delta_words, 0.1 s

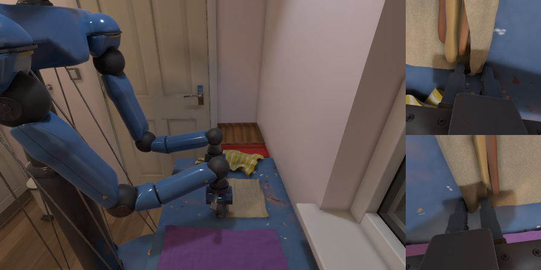R 33 668 572, 0 100 0, 100 0 -6, 22. L 30 669 785, 1 100 0, -100 1 5, 26. Base. Camera 1504, -2 48 87, 100 5 0

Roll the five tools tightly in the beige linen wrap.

R right 0 close 3 L right 0 tipleft 1 close 4 B500500500
